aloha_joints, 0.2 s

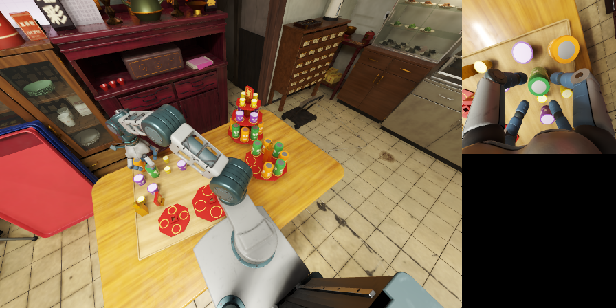R joints 3 -35 49 68 0 63 101, 643 254 874, 0 0 -100, 36 -93 0, 66, tips 0 -42 157, 43 0 158, 0 42 158, -42 0 157. Torso joints 578. Base. Camera 5 124 1545, 54 -32 -78, -51 -86 0
[0.056, -0.619, 0.855, 1.189, 0.003, 1.096, 1.762, 0.41, 0.000, -0.042, 0.157, 0.043, 0.000, 0.158, 0.000, 0.042, 0.158, -0.042, 0.000, 0.157, 0.578, 0.000, 0.000, 0.000]

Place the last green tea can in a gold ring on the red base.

[0.056, -0.619, 0.875, 1.195, 0.003, 1.071, 1.762, 0.41, 0.000, -0.042, 0.157, 0.042, 0.000, 0.157, 0.000, 0.043, 0.158, -0.042, 0.000, 0.157, 0.578, 0.000, 0.000, 0.000]
